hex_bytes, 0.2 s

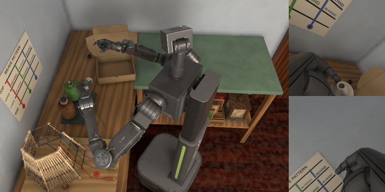R -281 1017 1149, -71 -7 -70, -67 -23 71, 33, tips 13 7 104, 13 70 106, 5 36 62, -8 33 55, -18 33 50. L -328 1082 939, 34 21 92, 94 -17 -31, 16, tips 13 -20 104, 13 -59 105, 6 -37 54, -9 -36 48, -18 -35 44. Base. Camera 1358, 0 79 61, 100 0 0

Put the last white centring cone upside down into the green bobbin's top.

7966AD9068689D27D58F18027D77FD80083D80180080080080080080080080080089584284377E9636D5FDF7F581980D7F77DA80D8007F37F7800800800800800800800800800
